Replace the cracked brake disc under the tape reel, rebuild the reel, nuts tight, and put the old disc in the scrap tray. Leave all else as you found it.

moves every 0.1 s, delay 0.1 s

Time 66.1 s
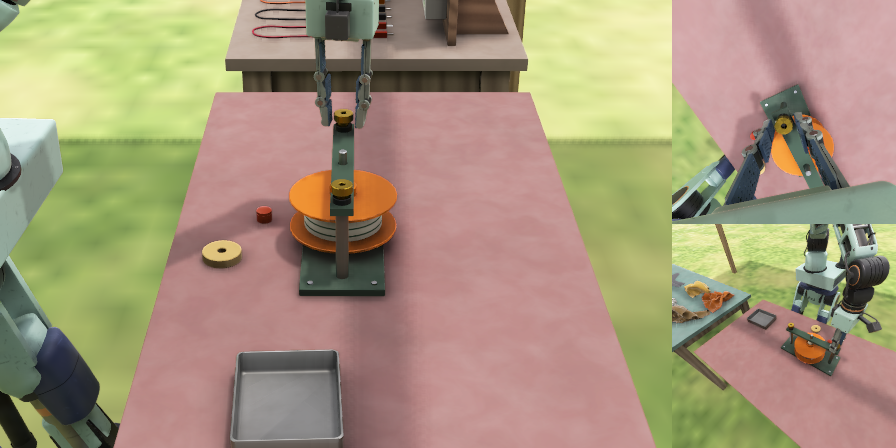C530 R498667613500600499596500473037e446553558

R500500500500554500500
R500500500500554501500
R500500500500554501500
R500500500500554500500
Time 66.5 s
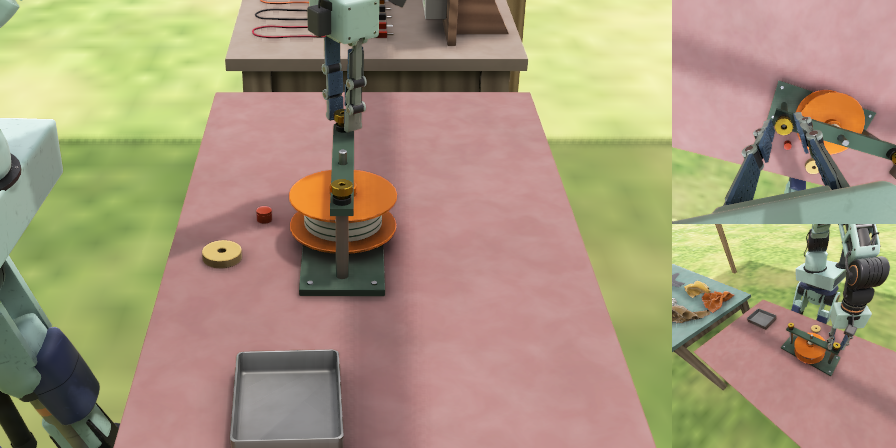C530 R498667613499600500545500411037e442551563

R499500500500554500500
R500500500500554500500
R500500500500555500500
R500500500500555501500
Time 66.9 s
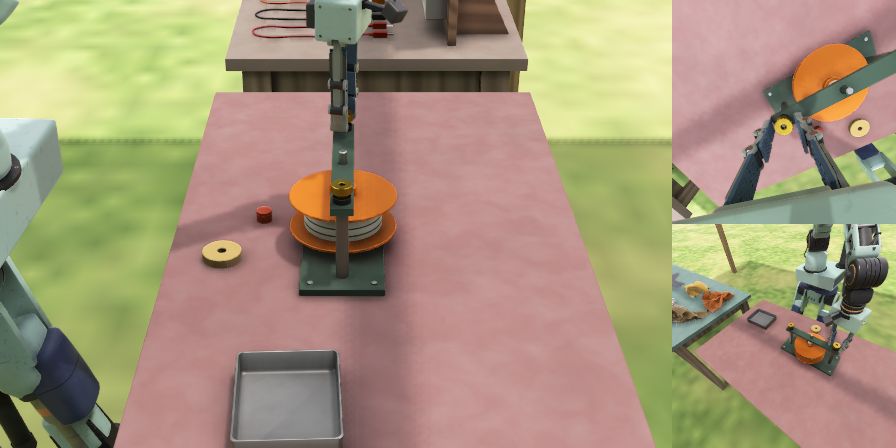C530 R498667613499600500465500406037e438551569

R500500500500555501500
R500500500500555500500
R500500500500554500500
R500500500500554500500
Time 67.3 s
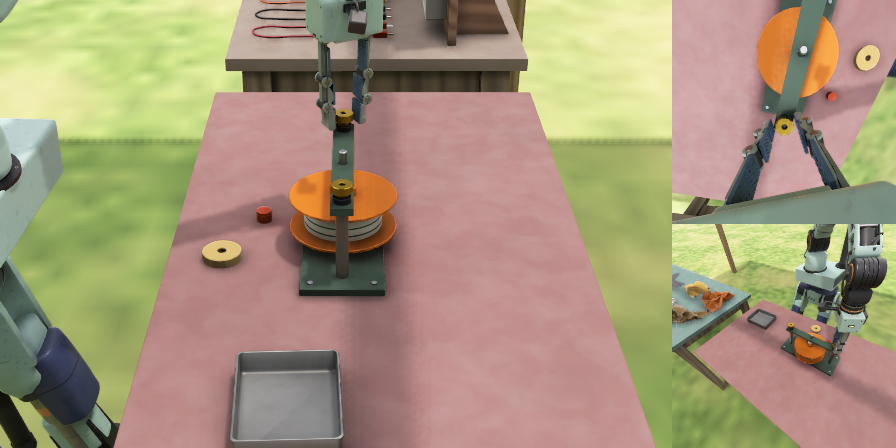C530 R498667613499600501407499462037e434551574

R500500500500554500500
R500500500500555500500
R500500500500554501500
R500501500500547501500
